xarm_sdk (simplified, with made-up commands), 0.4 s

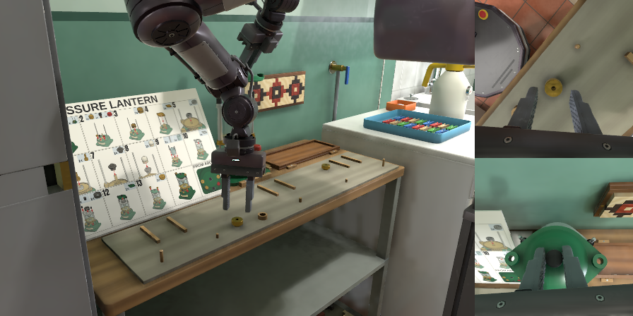R 550 34 326, 58 5 -81, 8 -100 0, 21. L 332 247 57, -7 10 -99, 81 58 0, 39. Base. Camera -243 740 433, 72 -61 -33, -65 -76 0
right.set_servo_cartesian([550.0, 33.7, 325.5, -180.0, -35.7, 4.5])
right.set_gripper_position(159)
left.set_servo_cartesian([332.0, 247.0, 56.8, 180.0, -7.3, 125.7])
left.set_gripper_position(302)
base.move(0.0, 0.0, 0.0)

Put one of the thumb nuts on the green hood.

right.set_servo_cartesian([567.9, 32.6, 322.4, -180.0, -35.7, 4.7])
right.set_gripper_position(109)
left.set_servo_cartesian([329.8, 249.5, 40.9, 180.0, -7.3, 125.7])
base.move(0.0, 0.1, 0.0)
